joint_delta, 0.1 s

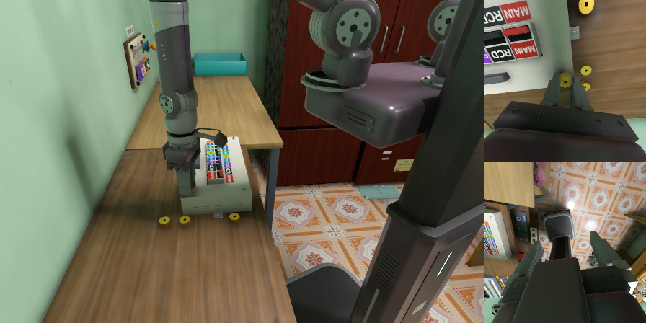R joints -8 12 1 119 0 47 8, 388 -144 370, 0 0 -100, 0 -100 0, 94. L joints 65 53 15 113 -36 0 22, 198 479 80, 0 0 -100, -78 63 0, 23. Torso joints 828. Base. Camera -372 629 502, 75 -40 -52, -46 -89 2

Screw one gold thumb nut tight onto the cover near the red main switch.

R499498500502500499501500 L506540424541367500357477 B500500500
